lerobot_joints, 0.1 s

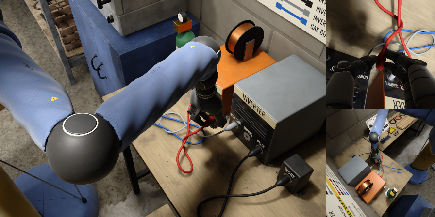R joints 72 107 -85 115 -66 -1 10, 429 -763 114, 19 1 -98, 3 100 2, 15, tips 0 -19 177, 15 19 178, -15 19 179. Torso joints 775. Base. Camera -212 -1103 1011, 51 42 -75, 59 -80 -6
{"j1.pos": 72.3, "j2.pos": 107.5, "j3.pos": -84.6, "j4.pos": 115.0, "j5.pos": -66.4, "j6.pos": -1.1, "j7.pos": 9.6, "grip.pos": 10, "thumb_x.pos": 0.0, "thumb_y.pos": -18.5, "thumb_z.pos": 176.5, "index_x.pos": 15.2, "index_y.pos": 18.6, "index_z.pos": 178.0, "middle_x.pos": -15.2, "middle_y.pos": 19.5, "middle_z.pos": 178.6, "t1.pos": 775.3, "forward.pos": 0.0, "left.pos": 0.0, "turn_left.pos": 0.0}

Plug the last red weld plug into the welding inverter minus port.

{"j1.pos": 71.9, "j2.pos": 109.1, "j3.pos": -85.4, "j4.pos": 111.2, "j5.pos": -64.9, "j6.pos": -1.4, "j7.pos": 11.7, "grip.pos": 0, "thumb_x.pos": 0.0, "thumb_y.pos": -0.8, "thumb_z.pos": 169.4, "index_x.pos": 15.2, "index_y.pos": 5.1, "index_z.pos": 172.8, "middle_x.pos": -15.2, "middle_y.pos": 4.0, "middle_z.pos": 173.3, "t1.pos": 773.9, "forward.pos": 0.0, "left.pos": 0.0, "turn_left.pos": 0.0}
